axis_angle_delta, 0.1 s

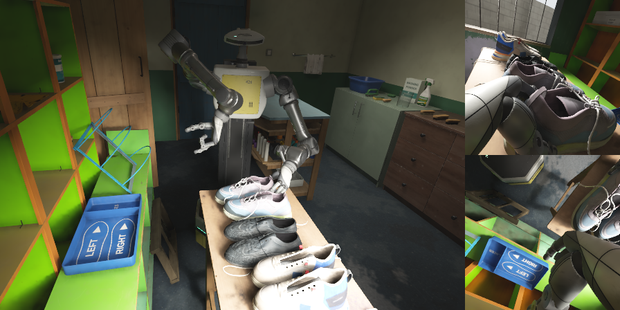R 588 -225 445, 11 -93 -34, 3 35 -94, 58, tips 10 0 134, 16 101 135, 7 47 80, -11 43 71. L 647 81 242, 7 -77 -64, -100 -7 -2, 66, tips 11 -6 134, 26 -88 136, 7 -88 135, -11 -91 131. Base. Camera 1611 -123 869, -90 6 -43, 4 100 5

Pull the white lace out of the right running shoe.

right position: 0.0 0.0 0.0; gripper: 5.8; thumb: 0.0 0.1 0.0; index: 0.0 0.0 0.0; middle: 0.0 0.0 0.0; ring: 0.0 0.0 0.0
left position: 0.0 0.0 0.1; rotation: -0.94 -0.31 -0.16 0.3; gripper: 5.1; thumb: 0.5 -5.2 -1.3; index: -0.3 3.1 -0.7; middle: -0.1 1.9 -0.4; ring: 0.0 0.7 0.0
base: 0.0 0.0 0.0
